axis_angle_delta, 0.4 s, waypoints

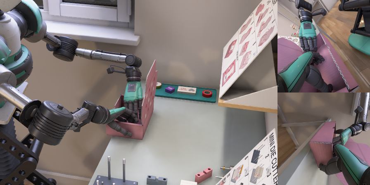R 473 16 830, 72 -9 -69, 17 98 5, 23, tips 15 35 125, 21 72 125, 4 75 125, -12 74 122, -28 75 109. L 482 160 819, 17 0 -99, 17 99 3, 81, tips 14 4 121, 21 -92 125, 4 -92 125, -12 -92 122, -28 -94 108. Base. Camera 504 -1256 1704, 0 88 -48, 100 1 2

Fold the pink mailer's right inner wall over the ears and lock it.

right position: 0.0 0.1 -0.2; rotation: -0.21 -0.98 0.00 7.6; gripper: 1.6; thumb: 0.0 0.0 0.0; index: 0.0 -0.7 0.0; middle: -0.1 -0.8 0.0; ring: 0.0 -0.8 0.0; little: 0.0 -0.8 0.0
left position: 0.1 0.4 -0.6; rotation: 1.00 0.00 0.08 1.3; gripper: 8.8; thumb: -0.1 0.7 -0.2; index: 0.1 0.0 0.0; middle: 0.0 0.0 0.0; ring: 0.0 0.0 0.0; little: 0.0 0.0 0.0
